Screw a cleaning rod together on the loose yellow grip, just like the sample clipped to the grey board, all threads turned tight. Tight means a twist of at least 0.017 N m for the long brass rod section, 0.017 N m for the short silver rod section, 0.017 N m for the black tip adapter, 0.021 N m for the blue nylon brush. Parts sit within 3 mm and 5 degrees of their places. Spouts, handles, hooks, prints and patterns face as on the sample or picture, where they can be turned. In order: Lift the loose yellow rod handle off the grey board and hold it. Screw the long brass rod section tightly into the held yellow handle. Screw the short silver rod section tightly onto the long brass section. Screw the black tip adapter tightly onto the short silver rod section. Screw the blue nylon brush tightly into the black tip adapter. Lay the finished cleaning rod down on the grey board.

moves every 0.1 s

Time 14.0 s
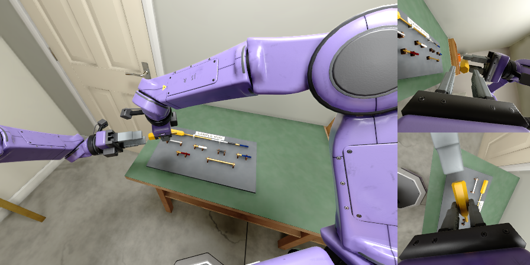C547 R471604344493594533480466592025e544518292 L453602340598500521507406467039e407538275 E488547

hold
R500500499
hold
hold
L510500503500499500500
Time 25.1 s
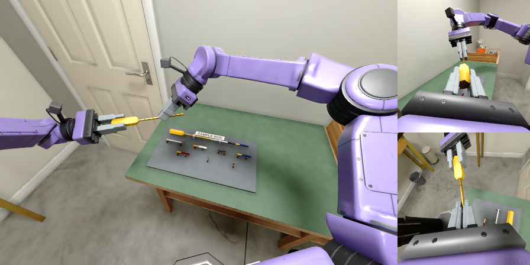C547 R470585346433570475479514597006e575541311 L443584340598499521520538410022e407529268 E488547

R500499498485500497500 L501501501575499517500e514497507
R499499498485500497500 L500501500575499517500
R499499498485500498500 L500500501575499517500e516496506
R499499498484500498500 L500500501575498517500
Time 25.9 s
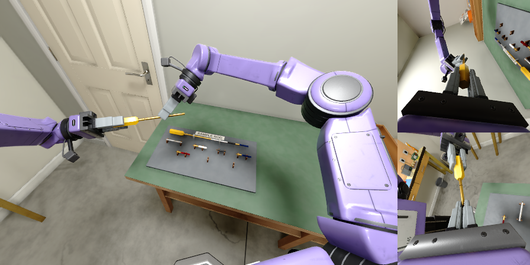C547 R470585346438562452481548586006e566547315 L443584340598500520489582556022e415528272 E488547

R499500499485500497500 L500499502575498516500e519499508
R500500499484500497500 L501499502575499516500
R500501498484500497500 L500499501575499516500e519500508
R500501498485500497500 L500499501575499515500
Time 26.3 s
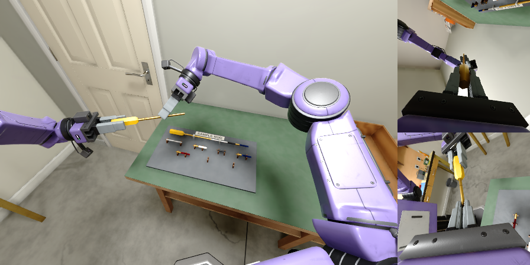C547 R470584346441555441483563576006e560551317 L443584340598500521479506598022e421528274 E488547

R499501499485500497500 L500500500575499515500
R500501499485500497500 L501499500575499515500e505501502
R499501499485500497500 L500499500575499515500
R499500499485500497500 L500499500575500515500
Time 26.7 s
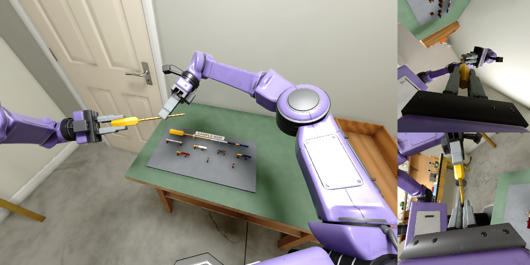C547 R470585346443546432486576564006e555555318 L443585340598501522486426566022e424529276 E488547

R499500499486500497500 L500499500571500514500e512504506
R500500500490500498500 L501499500551500510500
L502500500528500505500
hold
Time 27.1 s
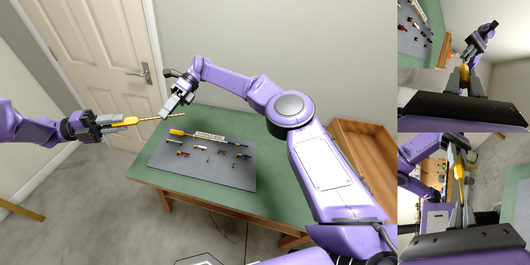C547 R470585346444539427488584553006e551559318 L443584340598500522499400507022e428529277 E488547

hold
L500499499
hold
R500500500500501500520
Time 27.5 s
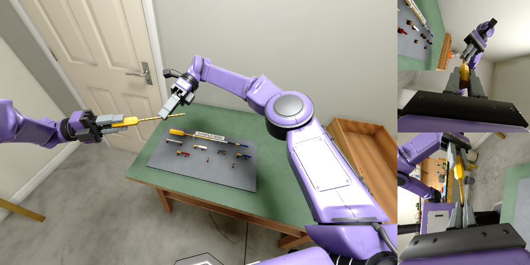C547 R470585346444539427488584553006e551559319 L443584340598500522499400505022e428529277 E488547

R500500500
hold
hold
hold
hold
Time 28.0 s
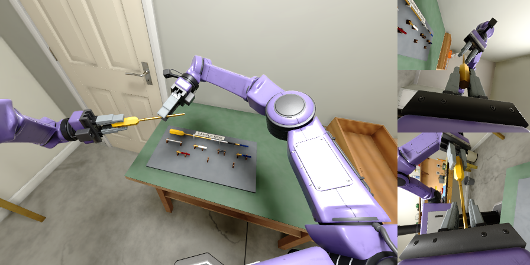C547 R470585346444539427489584553026e551559319 L443584340598500522499400505022e428530277 E488547

R502500500502502502500 L500500500475500495500
R503500501504504504500 L500500500451500489500e489497495
R506500501509508508500e542498501 L500499499432500485500
R509500502514512513500e559504500 L501499499427500484500
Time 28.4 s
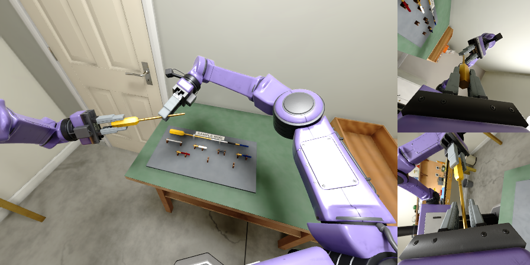C547 R471585346439539431488581557026e557558319 L443585340598500522489412547022e425529276 E488547

R512499502520515518500e574510495 L501499499426500484500
R514498503524516523500e577518489 L501499500426501484500
R514497503528516527500e574527484 L501499500426500484500
R514498503530515530500e566536481 L500500500426500484500
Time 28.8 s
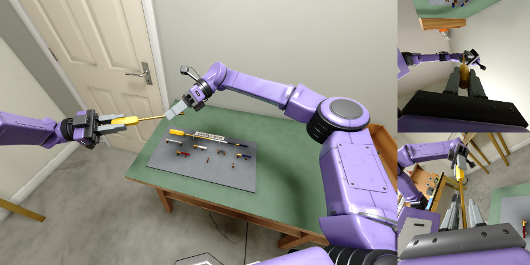C547 R475585347420537453482560578026e582563317 L443584340598500521479482596022e419528274 E488547

R512498503531513532500e555544480 L499500500425500483500
R510499503531511532500e540551481 L499500500425500483500
R507499503532507531500e526554483 L499500500425500483500
R504499502532504528500e513554486 L500500500426500484500
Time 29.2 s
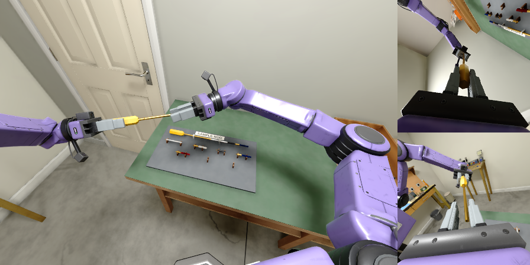C547 R478584348405516475478520596026e597579311 L443585340598500522484566574022e414528271 E488547

R502500501533501524500e504545490 L500500500426500484500
R501500500534500519500 L500499499426500483500e489501494
R500500500535499514500 L500499499425500483500
R500500500536499511500 L500499499425500483500e489502495
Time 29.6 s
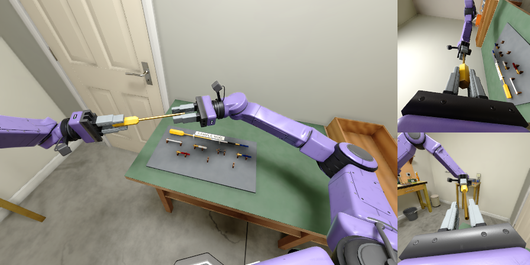C547 R479584348402501479479476595026e598591308 L443584340598500522501600496022e410528269 E488547

R500501500537499509500 L500500500425500483500
R500500500537500508500 L499500500426500484500e491502496
R500500500537500508500 L500499500426500483500
R500500499537500508500 L500499500425500483500e492502496
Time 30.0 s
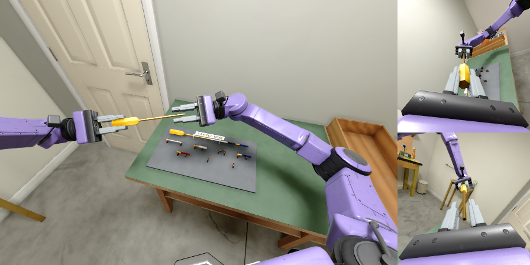C547 R479584348402500479484436575026e597595307 L443584340598500522517560422022e406529267 E488547

R500500499537500508500 L500500499425500483500
R500500499537500507500 L500500500425500484500e494502497
R500499500536500507500 L500500500425500484500
R499500500536500507500 L500499500425500484500e495501498
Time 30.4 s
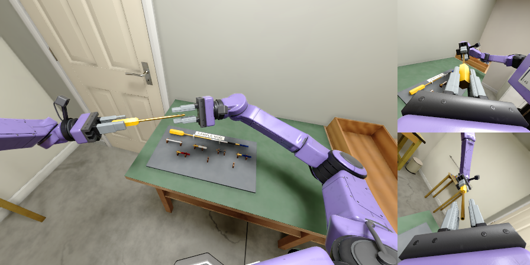C547 R479584348402500479491409541026e597598307 L444585340598500521521474406022e403530266 E488547

R500500500533500507500 L500499500425500483500
R499500499529499507500e490520497 L500500499426500483500e496502498
R500499499522499505500e485529495 L500500499426500483500
R500500500514500503500e482533493 L500500500429500485500
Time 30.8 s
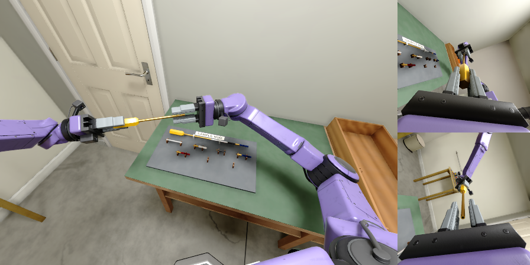C547 R479584348402500478499400507026e594603306 L443585340598500522508408461022e402531265 E488547

R501500501508501502500 L500499500449500489500
L500499500
R500500500501500500500 L500499499491500498500
hold
